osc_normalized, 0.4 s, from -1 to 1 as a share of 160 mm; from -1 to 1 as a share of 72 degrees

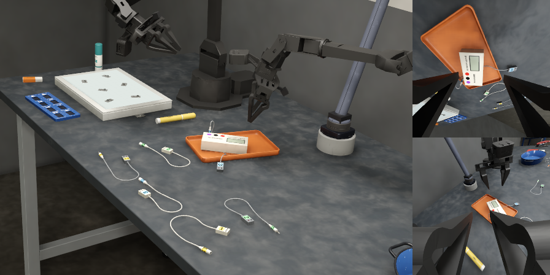R 319 -324 233, -49 71 -51, 85 52 -9, 25. L 245 -88 122, 23 -24 -94, 72 69 0, 66. Camera 1343 1040 734, -59 -70 -40, -78 62 7

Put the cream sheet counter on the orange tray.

done
